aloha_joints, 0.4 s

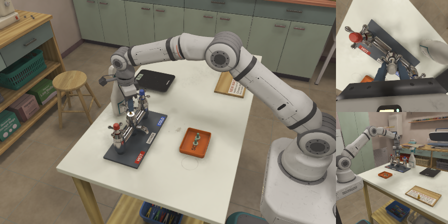R joints 1 50 61 0 69 134, 750 -15 176, 0 0 -100, 71 -71 0, 31. Torso joints 580. Base. Camera 279 728 900, 28 -70 -66, -93 -36 -1
[0.020, 0.872, 1.067, -0.005, 1.200, 2.338, 0.28, 0.580, 0.000, 0.000, 0.000]

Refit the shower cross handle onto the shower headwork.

[0.020, 0.874, 1.076, -0.004, 1.188, 2.339, 0.16, 0.580, 0.000, 0.000, 0.000]
